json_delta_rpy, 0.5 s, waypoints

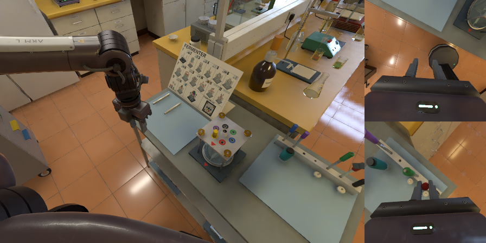R 579 -537 154, 41 12 -91, 28 -96 0, 16. L 430 277 272, 0 0 -100, -19 -98 0, 37. Base. Camera 129 21 749, 60 19 -78, 29 -96 0

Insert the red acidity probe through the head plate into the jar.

{"right": {"position": {"x": -0.8, "y": 5.5, "z": 85.4}, "rotation": {"roll": -0.1, "pitch": 0.0, "yaw": 0.1}, "grip": 0.00}, "left": {"position": {"x": -0.1, "y": 0.0, "z": 0.0}, "rotation": {"roll": -0.1, "pitch": 0.0, "yaw": 0.0}}, "base": {"forward": 0.1, "left": 0.2, "turn_left": 0.0}}
